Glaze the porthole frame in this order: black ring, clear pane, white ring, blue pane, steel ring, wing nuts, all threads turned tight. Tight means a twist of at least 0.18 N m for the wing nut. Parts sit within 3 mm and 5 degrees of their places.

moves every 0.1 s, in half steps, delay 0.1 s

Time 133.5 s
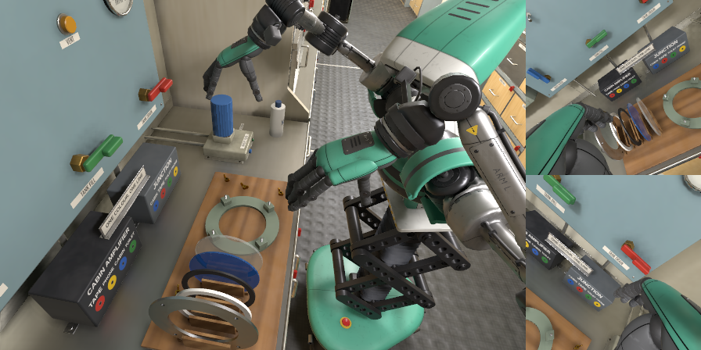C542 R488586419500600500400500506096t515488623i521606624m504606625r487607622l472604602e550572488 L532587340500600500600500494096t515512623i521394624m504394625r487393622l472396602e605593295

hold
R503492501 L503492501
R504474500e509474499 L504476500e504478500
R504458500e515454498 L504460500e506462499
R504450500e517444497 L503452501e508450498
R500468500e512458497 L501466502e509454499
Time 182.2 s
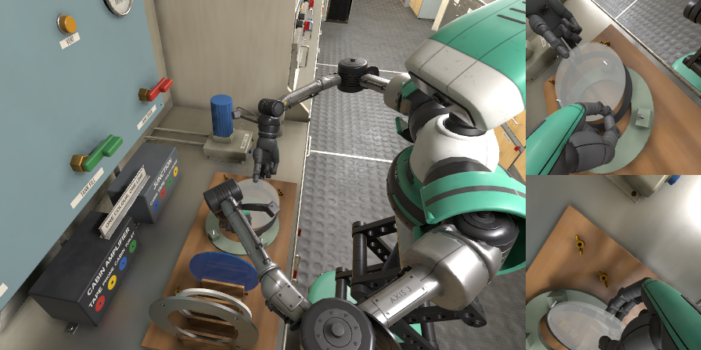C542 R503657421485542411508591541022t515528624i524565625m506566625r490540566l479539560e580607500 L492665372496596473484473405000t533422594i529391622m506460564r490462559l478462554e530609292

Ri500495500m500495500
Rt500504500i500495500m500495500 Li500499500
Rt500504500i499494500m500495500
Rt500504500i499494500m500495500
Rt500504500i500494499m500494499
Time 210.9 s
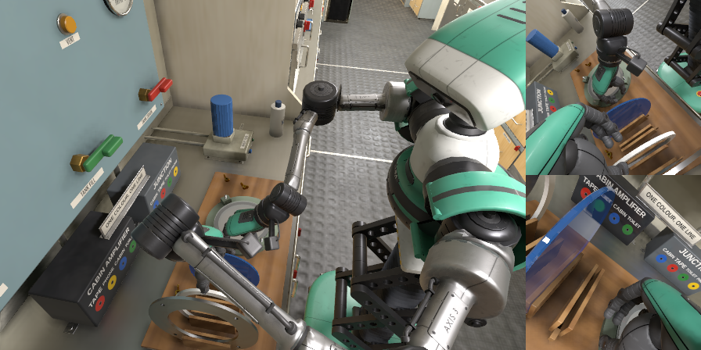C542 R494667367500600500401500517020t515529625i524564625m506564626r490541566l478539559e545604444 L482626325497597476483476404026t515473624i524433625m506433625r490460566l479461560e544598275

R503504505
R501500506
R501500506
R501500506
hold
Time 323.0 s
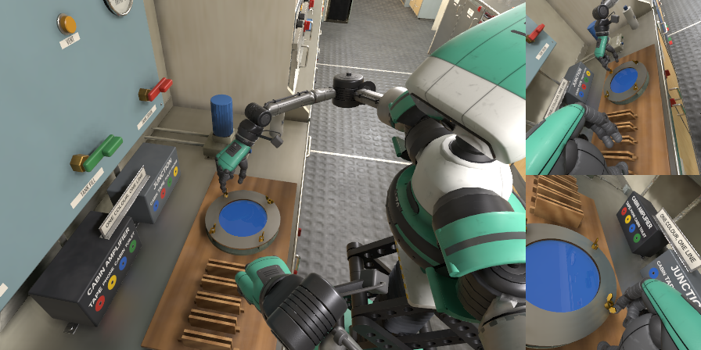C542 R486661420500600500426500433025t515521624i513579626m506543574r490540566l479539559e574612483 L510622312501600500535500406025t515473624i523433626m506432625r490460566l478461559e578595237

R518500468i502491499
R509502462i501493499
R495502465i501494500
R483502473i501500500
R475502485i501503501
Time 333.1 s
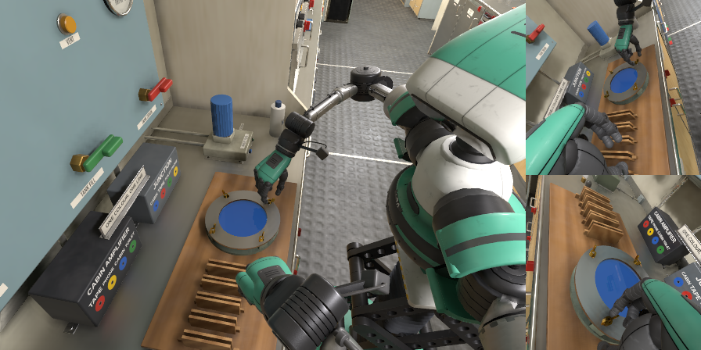C542 R514661410501600500426501433021t515522624i516572625m506543574r490540566l479539559e588609489 L511622312501600500535500406025t515473624i523433626m506432625r490460566l478461559e578595237

R513500529
R524500520
R530500510i500496500
R528500497i500494500
R527500486i501492500
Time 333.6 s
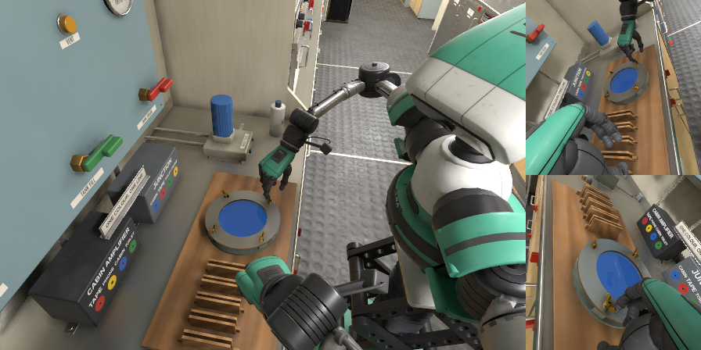C542 R518661415500600500426500433025t515521624i514579626m506543574r490540566l479539559e595607491 L511622312501600500535500406025t515473624i523433626m506432625r490460566l478461559e578595237

R520500476i501492500
R514500466i502492500
R503500463
R491500466
R479500477
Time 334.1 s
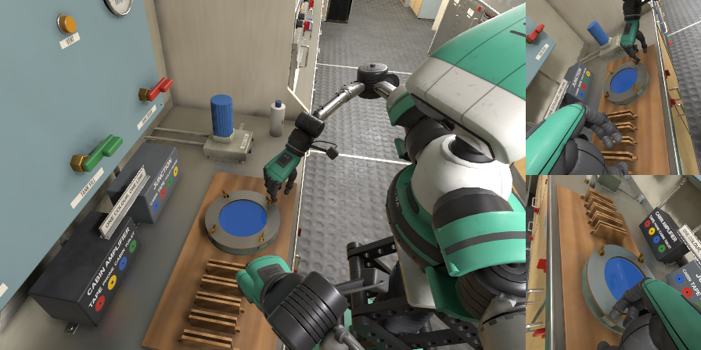C542 R521661409500600500425500433019t515521624i515567625m506543574r490540566l479539559e594607490 L511622312501600500534500406025t515473624i523433626m506432625r490460566l478461559e578595237

R470500490i500504500
R469500503i500505500
R472500515i499507500
R481500523i499507501
R489500532i498507501
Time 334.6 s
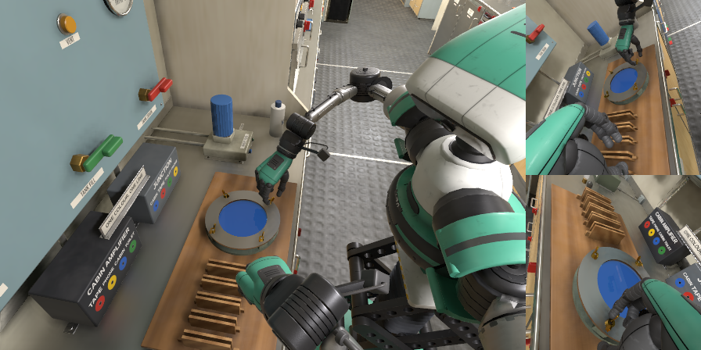C542 R514661409501600500426501433020t515522624i516570625m506543574r490540566l479539559e588610489 L511622312501600500535500406025t515473624i523433626m506432625r490460566l478461559e578595237

R503500531
R513500529
R523500519i499498499
R530500510i499496499
R530500496i500494499
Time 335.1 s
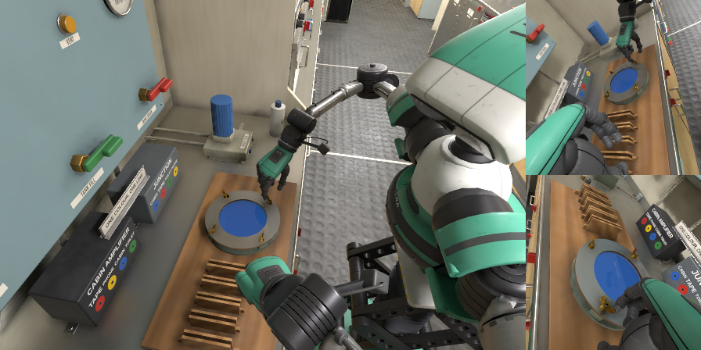C542 R516661414500600500426500433024t515522624i514578626m506543574r490540566l479539559e594608490 L511622312501600500535500406025t515473624i523433626m506432625r490460566l478461559e578595237

R527500486i501492500
R519500477i502492500
R514500466i502492500
R502500464e471506494
R492502467
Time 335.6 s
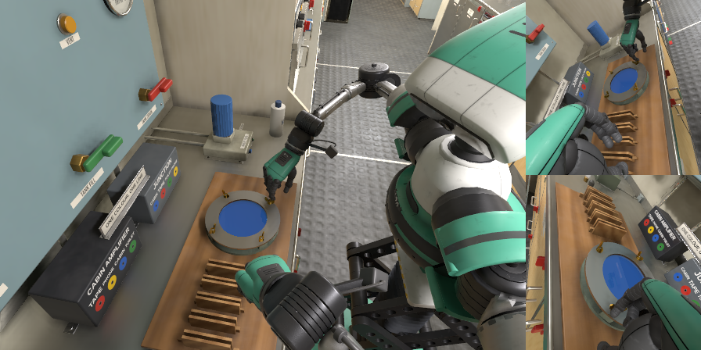C542 R521661411500600500425500434020t515521624i515569625m506543574r490540566l479539559e595607491 L511622313501600500534500406025t515473624i523433626m506432625r490460566l478461559e578595237

R478502478
R470502490i500504500
R470500504i500506500
R472500515i499507501
R481500523i499507501
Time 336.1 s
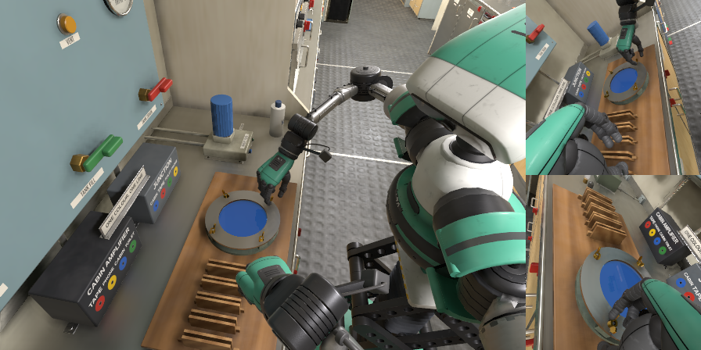C542 R516661408501600500426501433019t515522624i516568624m506543574r490540566l479539559e588609489 L511622312501600500535500406025t515473624i523433626m506432625r490460566l478461559e578595237

R490498530i498506501
R503500531
R513500529
R522500522
R528500511i499496500
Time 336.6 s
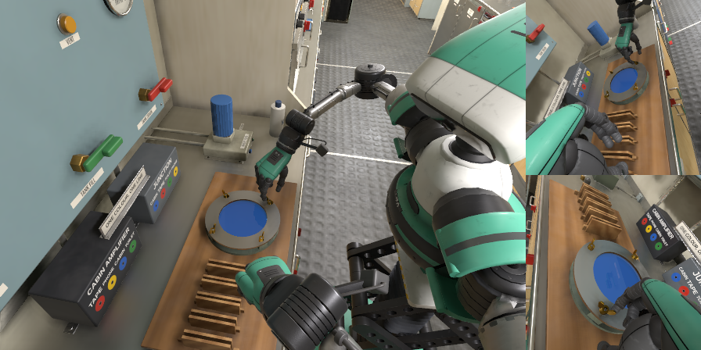C542 R515661414500600500426500433024t515522624i515578626m506543574r490540566l479539559e592608490 L511622312501600500535500406025t515473624i523433626m506432625r490460566l478461559e578595237

R531500497i500494499
R529500487i501492499
R520500476i502491499
R514500466i502492499
R501500467
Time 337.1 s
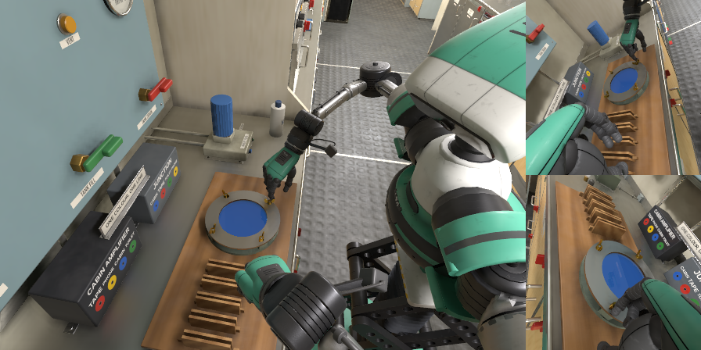C542 R520661413500600500425500434022t515521624i514573625m506543574r490540566l479539559e596606491 L511622313501600500534500406025t515473624i523433626m506432625r490460566l478461559e578595237

R492500467
R478502478
R471502487i500504502
Ri499506502
R490500499i499507502
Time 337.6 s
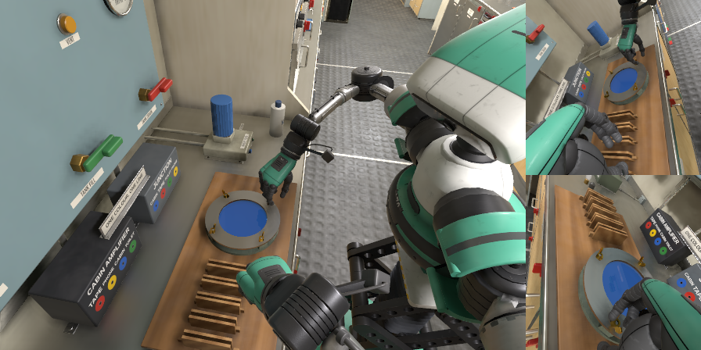C542 R517661407501600500426501433018t515521624i516567625m506543574r490540566l479539559e589609489 L511622312501600500535500406025t515473624i523433626m506432625r490460566l478461559e578595237

Ri499506501
Ri499506500
hold
R497500502
R493500504i499504500
R490500506
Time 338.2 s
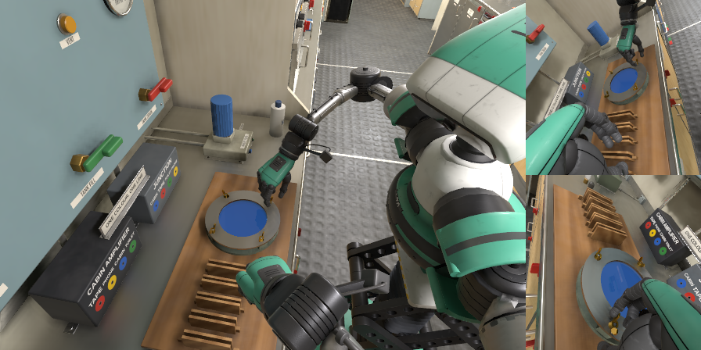C542 R516661407501600500426501433021t515522624i516572625m506543574r490540566l479539559e588610489 L511622312501600500535500406025t515473624i523433626m506432625r490460566l478461559e578595237

R489500509
R490500511
R491500512i499502500
R493500511i499501500
R496500512i499500500
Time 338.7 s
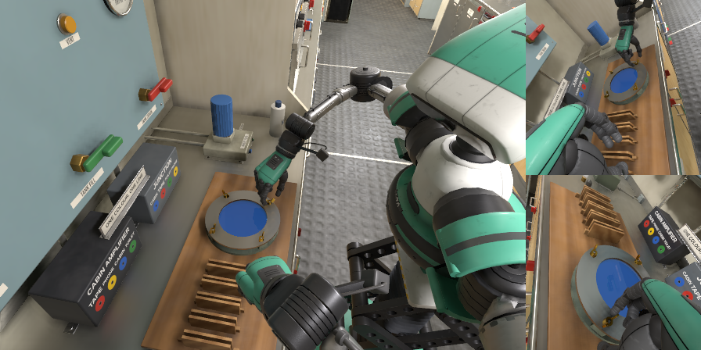C542 R514661409501600500426501433023t515521624i515575625m506543574r490540566l479539559e588610489 L511622312501600500535500406025t515473624i523433626m506432625r490460566l478461559e578595237

R498500513i499498500
R501500513
R502500515i499496500
R504500514i500496500
R507500512i500495500
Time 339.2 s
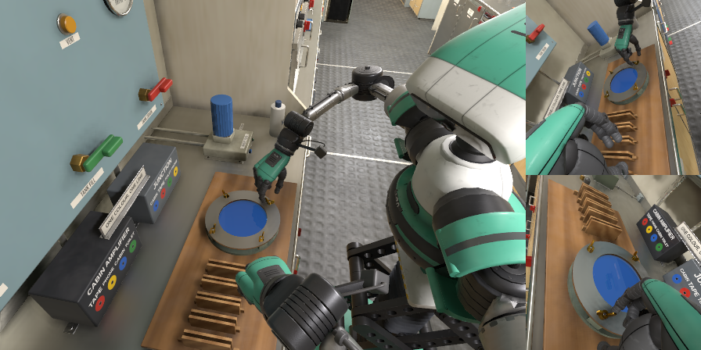C542 R514662412500600500426500433023t515521624i514576626m506543574r490540566l479539559e590609489 L511622312501600500535500406025t515473624i523433626m506432625r490460566l478461559e578595237

R511498510i500494499
R512498509i501493499
R511500507i501492499
R513500506i501491499
R515500502
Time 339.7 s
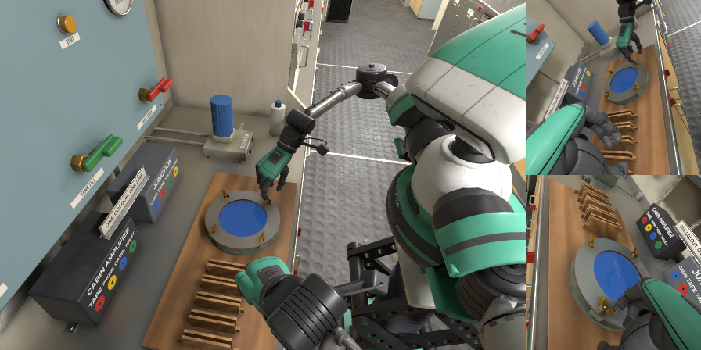C542 R515661414500600500426500433023t515521624i514576626m506543574r490540566l479539559e593608490 L511622312501600500535500406025t515473624i523433626m506432625r490460566l478461559e578595237

R517500501i501490498
R516500500i502489498
R499500503i502488498
Ri503487498
hold
